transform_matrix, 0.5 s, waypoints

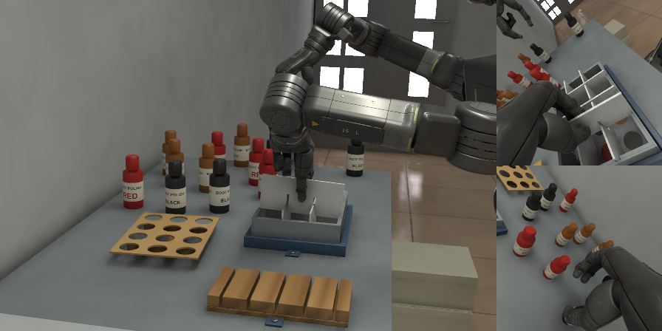R 529 -168 984, 0 0 -100, 98 21 0, 44, tips 15 17 124, 23 76 125, 6 76 125, -10 40 66, -21 39 60. L 569 223 891, -5 -7 -100, 26 96 -8, 0, tips 17 -39 124, 24 -51 126, 7 -52 124, -10 -43 56, -22 -42 51. Base. Camera 767 1329 1243, -9 -96 -26, -100 8 2
right matrix: -0.214 0.977 -0.001 0.529 0.977 0.214 0.001 -0.168 0.001 0.000 -1.000 0.984; gripper: 0.044; thumb: 0.015 0.017 0.124; index: 0.023 0.076 0.125; middle: 0.006 0.076 0.125; ring: -0.010 0.040 0.066; little: -0.021 0.039 0.060
left matrix: -0.963 0.263 -0.050 0.569 0.267 0.961 -0.073 0.223 0.029 -0.084 -0.996 0.891; gripper: 0.000; thumb: 0.017 -0.039 0.124; index: 0.024 -0.051 0.126; middle: 0.007 -0.052 0.124; ring: -0.010 -0.043 0.056; little: -0.022 -0.042 0.051
base: 0.000 0.000 0.000

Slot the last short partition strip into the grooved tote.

right matrix: -0.214 0.977 -0.002 0.529 0.977 0.214 0.001 -0.168 0.002 -0.002 -1.000 0.984; thumb: 0.015 0.018 0.124; index: 0.024 0.076 0.125; little: -0.021 0.038 0.060
left matrix: -0.962 0.261 -0.081 0.571 0.267 0.961 -0.066 0.222 0.060 -0.085 -0.995 0.876; thumb: 0.019 -0.051 0.119; index: 0.022 -0.044 0.123; middle: 0.006 -0.047 0.122
